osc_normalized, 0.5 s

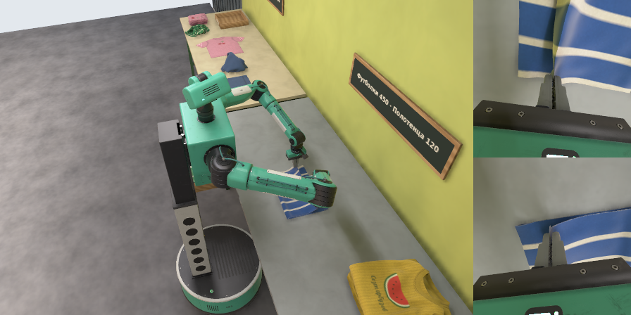R 563 -169 852, -1 -1 -100, -100 -3 1, 3. L 559 147 852, 0 0 -100, -100 -3 0, 3. Base. Camera -40 -1236 2297, 13 73 -68, 97 -23 -6

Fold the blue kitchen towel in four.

[0.011, -0.007, -0.034, 0.003, -0.497, 0.003, 1.00, 0.007, 0.001, -0.030, 0.000, -0.514, -0.004, 1.00, 0.000, 0.000, 0.000]
